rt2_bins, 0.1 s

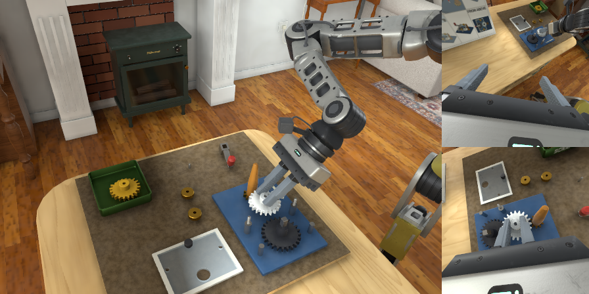R 437 -327 75, 62 -24 -75, -36 -93 0, 19. L 354 79 256, 41 -62 -67, -85 -52 -4, 110. Base. Camera 854 -58 601, -55 -53 -64, -72 69 4

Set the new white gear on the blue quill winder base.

0 128 128 127 128 128 129 254 128 128 128 128 128 128 0 128 128 128
